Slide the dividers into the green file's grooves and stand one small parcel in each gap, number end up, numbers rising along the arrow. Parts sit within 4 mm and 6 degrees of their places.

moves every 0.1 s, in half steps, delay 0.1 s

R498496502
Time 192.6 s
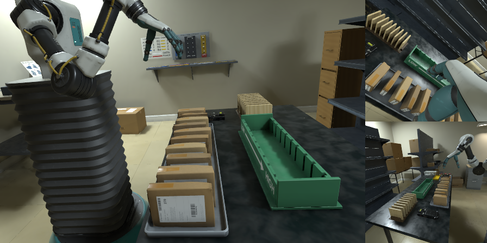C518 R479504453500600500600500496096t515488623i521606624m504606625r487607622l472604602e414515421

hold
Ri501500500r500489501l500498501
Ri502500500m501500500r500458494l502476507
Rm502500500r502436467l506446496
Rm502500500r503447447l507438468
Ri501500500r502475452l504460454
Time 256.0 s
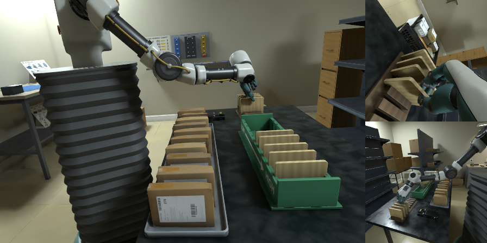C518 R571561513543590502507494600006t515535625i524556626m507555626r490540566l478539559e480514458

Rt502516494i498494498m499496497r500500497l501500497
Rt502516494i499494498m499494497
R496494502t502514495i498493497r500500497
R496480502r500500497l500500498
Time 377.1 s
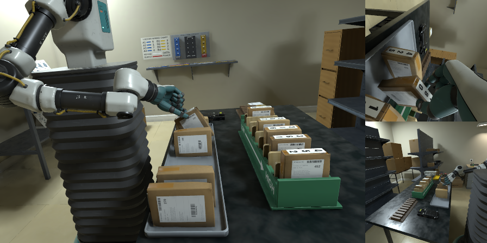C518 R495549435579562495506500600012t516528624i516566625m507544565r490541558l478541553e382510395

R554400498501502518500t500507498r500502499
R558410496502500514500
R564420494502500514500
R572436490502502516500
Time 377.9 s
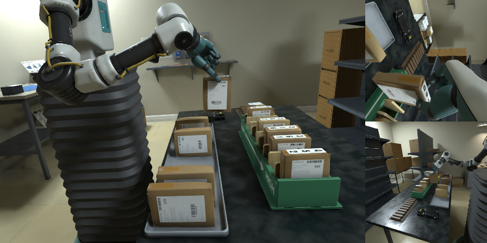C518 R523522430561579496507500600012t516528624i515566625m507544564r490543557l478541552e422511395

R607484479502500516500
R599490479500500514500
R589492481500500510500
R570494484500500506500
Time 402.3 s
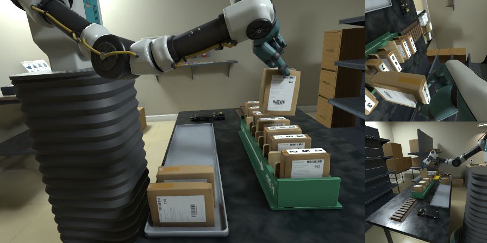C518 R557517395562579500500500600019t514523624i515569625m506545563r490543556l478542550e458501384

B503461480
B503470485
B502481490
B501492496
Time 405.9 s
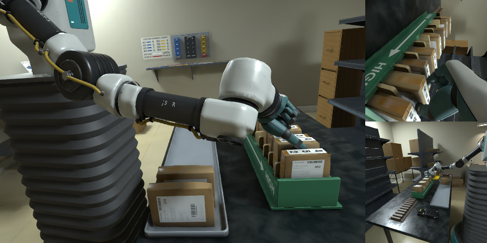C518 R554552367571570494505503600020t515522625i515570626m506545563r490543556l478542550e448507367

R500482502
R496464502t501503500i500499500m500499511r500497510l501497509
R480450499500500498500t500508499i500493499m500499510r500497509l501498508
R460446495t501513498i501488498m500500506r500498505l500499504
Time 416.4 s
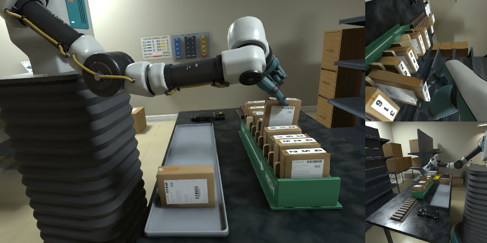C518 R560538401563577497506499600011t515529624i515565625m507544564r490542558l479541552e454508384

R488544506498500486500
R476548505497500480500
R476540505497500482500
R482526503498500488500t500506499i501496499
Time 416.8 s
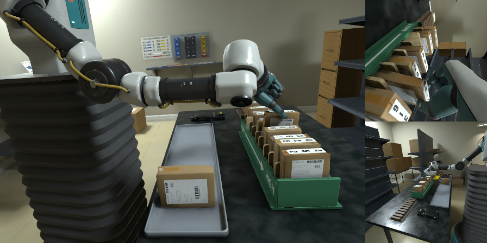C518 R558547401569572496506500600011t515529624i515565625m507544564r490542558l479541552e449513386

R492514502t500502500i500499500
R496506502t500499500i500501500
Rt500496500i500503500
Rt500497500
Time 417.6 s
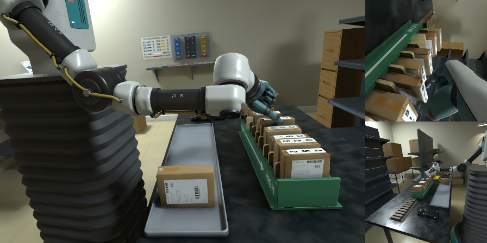C518 R556548401573568496506500600017t515525624i515569625m507544564r490542558l479542552e445517386

R443454476500500498500t500495500m499500506r500499506l501498505
R421470468498500496500i500502500m499500506l501498503
R405488461498500494500l500499502
R399496457500500494500r500500502l500500502
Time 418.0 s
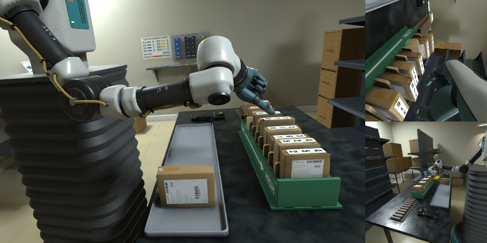C518 R546540396574567495506500600028t515517624i515576625m506544571r490540564l479540557e437522383

R397504457500500494500r500500502l500500502
R397510457500500494500
R399512457500500494500
R399512457498500494500
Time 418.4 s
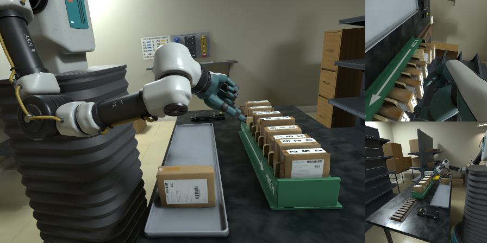C518 R525540387577563495506500600029t515516624i515577625m506544574r490540566l478540559e416528373

R399512457498500492500
R399512457498500492500
R397512457500500492500l500499500
R399514457500500494500
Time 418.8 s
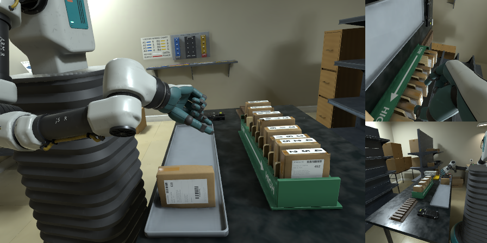C518 R505543377580559495506500600029t515516624i515577625m506544574r490540566l478540559e392526361

R401520457498502494500
R403526457498502494500
R409536461498500494500
R419548464498500494500
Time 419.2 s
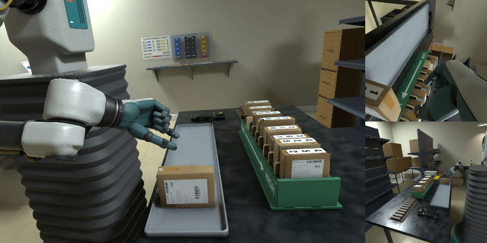C518 R484547368583556495506500600029t515516624i515577625m506544574r490540566l478539559e369513349

R439558472
R459562481500502498500
R478552491
R492540498
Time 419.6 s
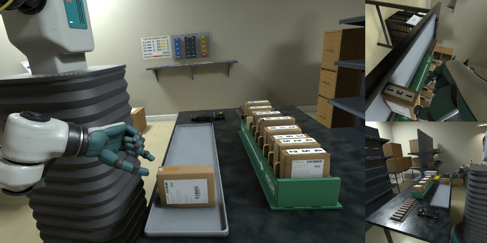C518 R471558362585553495506500600029t515516624i515577625m506544574r490540566l478539559e358508349

R502520502
hold
R502498502
hold
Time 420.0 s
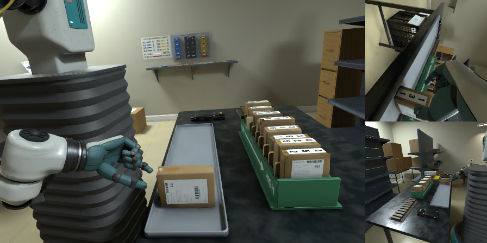C518 R470564361585553494507500600029t515516624i515577625m506544574r490540566l478539559e358511353

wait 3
R504498500
R506500500
hold
hold
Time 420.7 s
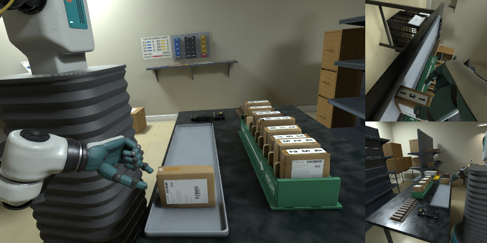C518 R470564361585553494507500600029t515516624i515577625m506544574r490540566l478539559e358511353

hold
R510506500
R518514499
R530520497
R534520499
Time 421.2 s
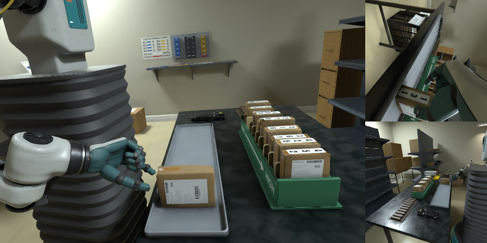C518 R472565361585553494507500600029t515516624i515577625m506544574r490540566l478539559e360513354

R532516499
R524512501500500500500t500505500i500496500
R514506500
R506502500t500505500i500496500
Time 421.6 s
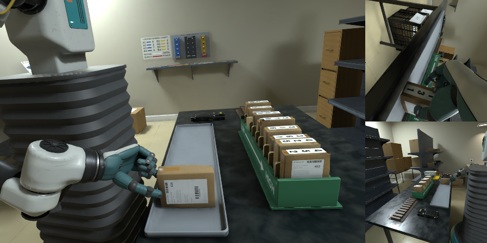C518 R478569361585553494507500600028t515517624i515576625m506544574r490540566l478539559e366519358

R502500500498500500500t500504500i500496500
R502498502t500504500i500496500
Rt500504500i500499500
Rt500503499i500497499
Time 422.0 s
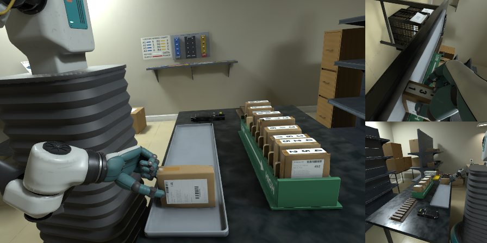C518 R478570360585553494507500600021t515522625i515572625m506544574r490540566l478539559e367520358

Rt500507498i500493498m500500498r500500497l501501498
R504492500t500510498i501489498m500500497l501501497
R510480500r500500497
R520462501500500504500m500500497r500500497l501501498
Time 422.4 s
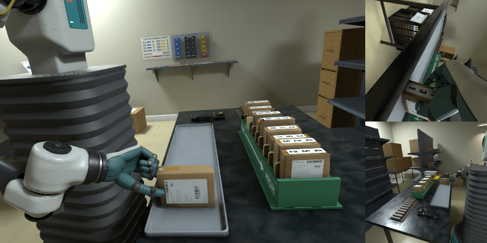C518 R478569360585553494507500600020t515523624i515572625m506544572r490540564l479539558e367519358

R530448499502500508500m500500497r500500497l501500498
R540430499502500514500m500500497l500500498
R548414503501500520500m500500497r500500497l500500498
R554402512501500520500
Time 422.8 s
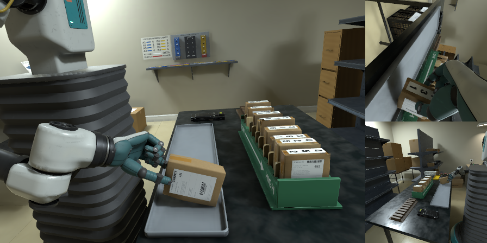C518 R484560360582557494507500600019t515523624i515571625m506544569r490540561l479540555e371517352

R553396524502500516500m500500497r500501497l500501498
R551398535502500512500
R549402545502500510500t500510498m501500497r500501498l500501498
R549410553502500508500
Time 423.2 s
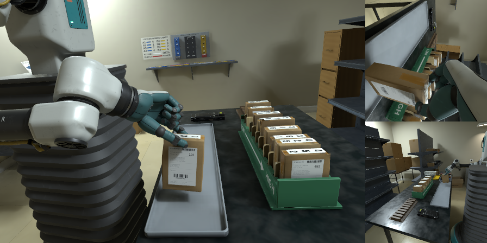C518 R494541364575566495507500600019t515523624i515571625m506544565r490541558l478541553e383515345

R554418564502500508500
R560426572502500510500m500501499r500501499l500501499
R568432580502500510500
R570440582502500512500
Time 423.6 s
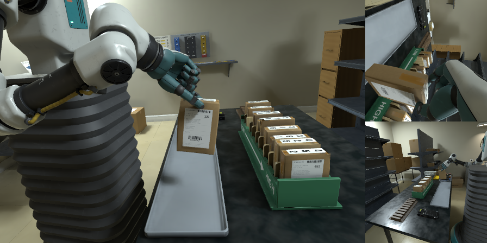C518 R504525376570571495507500600020t515523624i515571625m507544563r490541557l478541551e403520352

R572448584502500512500
R572454586502500512500
R572458588502500512500
R572460588502500512500
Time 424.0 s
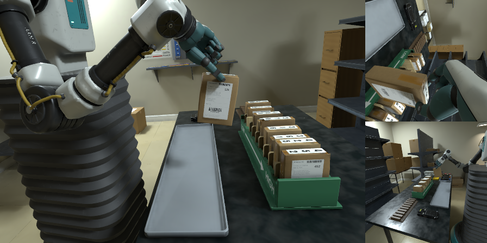C518 R519515393564577496507500600020t515523624i515571625m507545563r490542556l478542551e429522371

R574462588502498510500
R573468590502500510500
R573472590500500510500
R572478588500500510500
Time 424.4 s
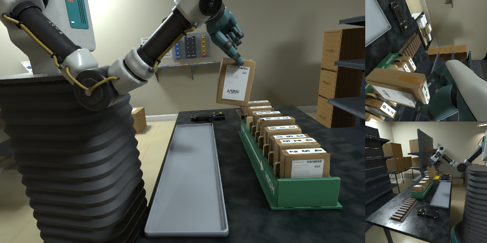C518 R534508411557582496507499600020t515523624i515571625m507545563r490542556l478542551e448515390

R568488582502500508500
R558502570502500506500
R546518555
R535534543500500502500
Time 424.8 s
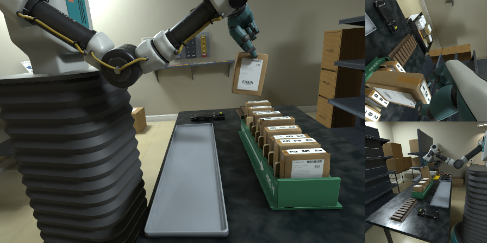C518 R548507427551586497507500600020t515523624i515571625m507545563r490542556l478542551e459504402

R527546533
R521546523
R514538512
R506522504
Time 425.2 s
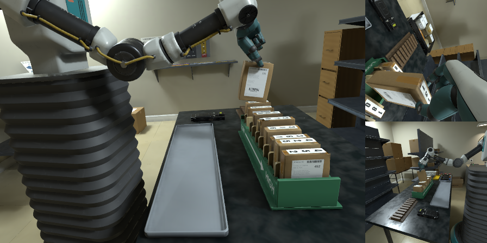C518 R554515435550587497507500600020t515523624i515571625m507545563r490542556l478542551e461502405

R502508502
hold
hold
hold
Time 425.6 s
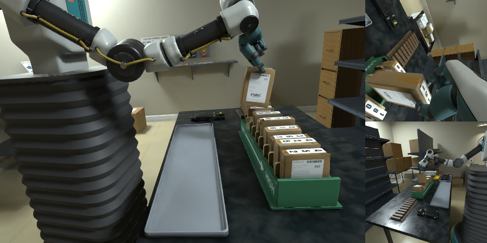C518 R555519435550586497507500600020t515523624i515571625m507545563r490542556l478542551e460502405

hold
hold
R496496502
hold
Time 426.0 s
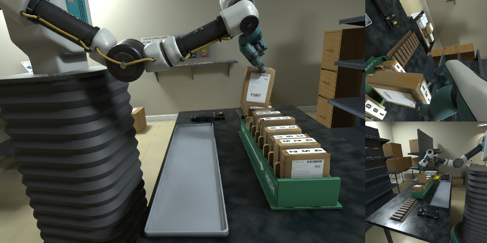C518 R555519435550586497507500600020t515523624i515571625m507545563r490542556l478542551e460502405

R496496502
R496496502500500502500
hold
hold
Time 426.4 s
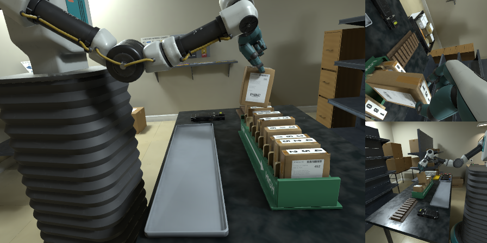C518 R555519435550586497507500600020t515523624i515571625m507545563r490542556l478542551e460503405

R508512502500500496500
R518530501502500494500
R522542499502500494500
R520540499
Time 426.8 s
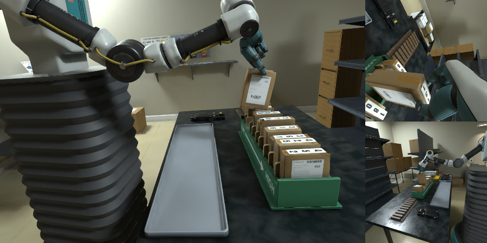C518 R557522435551586497507499600020t515523624i515571625m507545563r490542556l478542551e460503405

R518540501
R514540502500500498500
R508524502
hold
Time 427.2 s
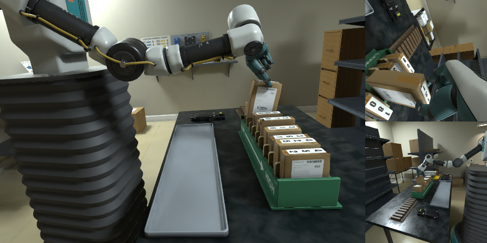C518 R561531434553585498507498600020t515523624i515571625m507545563r490542556l478542551e461502403

R498496502
hold
hold
R502508502498500494500
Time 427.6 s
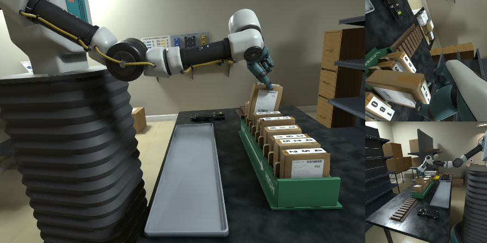C518 R561532434553585498507498600020t515523624i515571625m507545563r490542556l478542551e461502403

R506518500498498490500
R506528502
R508530500
R506534502500500498500
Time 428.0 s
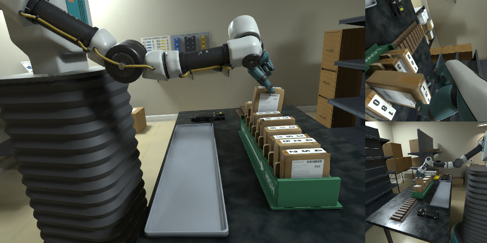C518 R563536434557582498506498600020t515523624i515571625m507545563r490542556l478542551e460503403

R500538502498500494500
R486544504498500484500
R472548505497500474500
R470540505497500476500
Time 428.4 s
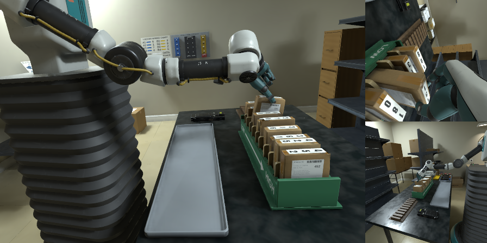C518 R563544434561580498506499600020t515523624i515571625m507545563r490542556l478542551e458505403

R478526505498500484500t501507499i500493499r499501499
R490512504t500502500i500498500r500501500
Rt500499500i500501500r500499500
Rt500497500i501503500r500499500
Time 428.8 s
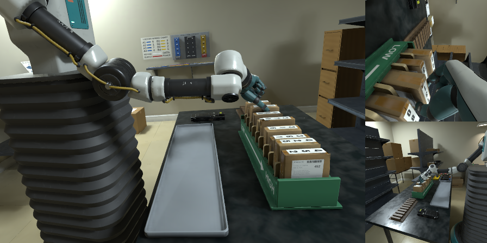C518 R559551435570571497505499600020t515523624i515572625m507545563r490543556l478542551e449514406

R498498502t500497500i500503500
R498484502
R498464502t500494500i500504500m500500501r500500501l500499501
R494440498t500489500i500509500m500499505r500499502l500498503
